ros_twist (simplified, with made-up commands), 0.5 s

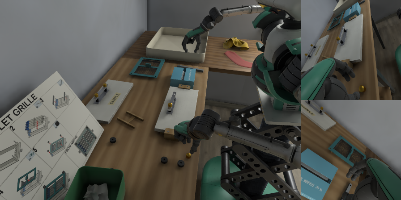R 411 -342 155, 0 -1 -100, 100 0 0, 34, tips 14 23 124, 24 71 126, 7 72 126, -10 40 66, -21 39 60. L 337 299 59, 0 -1 -100, -48 88 -1, 33, tips 15 -23 124, 24 -71 126, 6 -71 125, -10 -40 66, -21 -39 59. Camera 334 863 638, 21 -79 -57, -97 -25 0

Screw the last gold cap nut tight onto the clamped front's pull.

right_twist: {linear: {x: 0.000, y: 0.000, z: 0.000}, angular: {x: 0.00, y: 0.00, z: 0.00}}
right_gripper: {position: 0.034}
right_thumb: {thumb_x: 0.000, thumb_y: 0.000, thumb_z: 0.000}
right_index: {index_x: 0.000, index_y: 0.000, index_z: 0.000}
right_middle: {middle_x: 0.000, middle_y: 0.000, middle_z: 0.000}
right_ring: {ring_x: 0.000, ring_y: 0.000, ring_z: 0.000}
right_little: {little_x: 0.000, little_y: 0.000, little_z: 0.000}
left_twist: {linear: {x: -0.005, y: 0.002, z: -0.052}, angular: {x: 0.00, y: 0.00, z: 0.00}}
left_gripper: {position: 0.025}
left_thumb: {thumb_x: 0.000, thumb_y: -0.013, thumb_z: -0.002}
left_index: {index_x: 0.000, index_y: 0.010, index_z: -0.002}
left_middle: {middle_x: 0.001, middle_y: 0.005, middle_z: 0.000}
left_ring: {ring_x: 0.000, ring_y: -0.001, ring_z: -0.003}
left_little: {little_x: -0.001, little_y: 0.000, little_z: -0.002}
